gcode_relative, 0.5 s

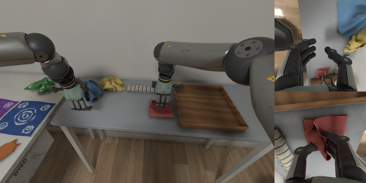R 653 -75 33, -6 0 -100, -100 1 6, 0, tips 0 -3 141, 23 11 146, 0 12 150, -23 11 147. L 550 281 106, 26 -8 -96, 97 2 26, 24, tips 0 22 145, 23 -20 147, 0 -20 146, -23 -20 147. Base. Camera 140 9 550, 75 7 -66, 9 -100 0

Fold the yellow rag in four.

T1 G91 G1 X15.9 Y0.8 Z-0.5 A-0.2 B-5.4 C-0.1 S25.0
T1 M100 (thumb) 0.0 -14.2 2.6
T1 M100 (index) 0.0 8.1 0.0
T1 M100 (middle) 0.0 11.0 -0.7
T1 M100 (ring) 0.0 7.5 0.0
